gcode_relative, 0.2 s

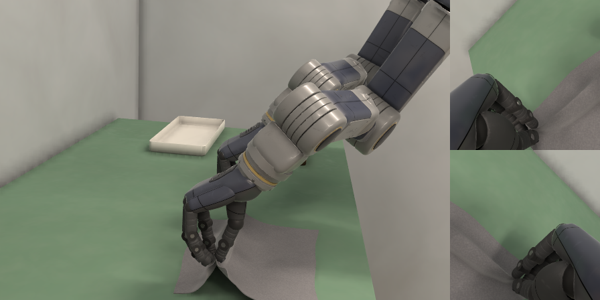R 451 233 837, 3 0 -100, 100 8 3, 0, tips 15 38 125, 22 50 126, 4 48 126, -12 47 121, -27 49 109. L 459 448 837, 3 -1 -100, -99 16 -3, 0, tips 15 -36 125, 22 -50 126, 4 -48 126, -12 -47 121, -28 -49 110. Base. Camera 363 1134 1176, 12 -96 -27, -99 -14 5

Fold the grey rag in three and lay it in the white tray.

T1 G91 G1 X1.8 Y-6.7 Z24.2
T2 G91 G1 X1.4 Y-7.8 Z24.0
